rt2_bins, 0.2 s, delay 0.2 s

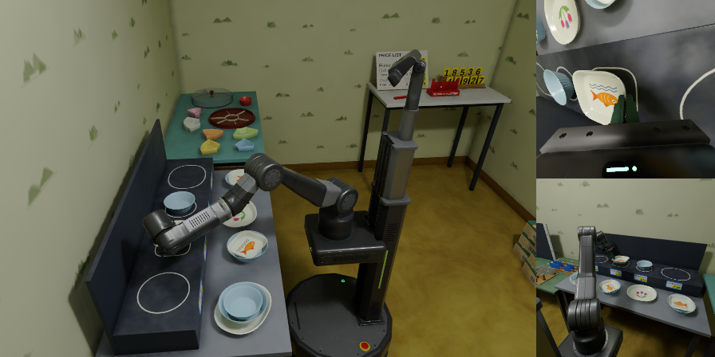R 704 191 147, 0 -51 -86, 0 86 -51, 2. Base. Camera 439 1198 1055, -7 -84 -54, -100 8 -1

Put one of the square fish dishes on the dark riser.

0 129 127 122 133 128 131 255 128 128 128
